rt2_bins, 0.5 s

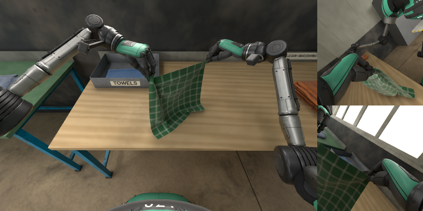R 623 -223 294, 38 44 -81, 65 50 57, 0, tips 12 48 124, 23 50 126, 1 51 126, -13 47 121, -28 49 110. L 484 37 309, -15 -43 -89, 30 84 -45, 0, tips 14 -49 123, 23 -52 126, 6 -49 125, -13 -47 122, -27 -49 109. Base. Head 0 45. Camera 107 0 568, 67 0 -74, 0 -100 0

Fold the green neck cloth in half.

0 154 144 101 135 119 129 254 128 128 128 128 128 128 128 128 128 128 128 128 128 128 128 153 142 102 129 128 145 255 128 128 128 128 128 128 128 128 128 128 128 128 128 128 128 128 128 128 128 128
